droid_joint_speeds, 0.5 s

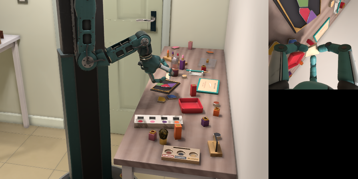R joints -83 -10 123 6 -100 2, 107 369 106, 4 80 -60, 15 59 79, 30, tips 0 -25 137, 19 11 137, -20 11 137. Torso joints 777. Base. Camera 1456 -340 710, -85 33 -41, 36 93 0

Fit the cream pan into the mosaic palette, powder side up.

[-0.66, 0.43, -0.42, -0.80, -0.30, -0.85, 0.90, 0.000, 0.000, 0.000, 0.000, 0.000, 0.000, 0.000, 0.000, 0.000, 0.000, 0.000, 0.000, 0.000]
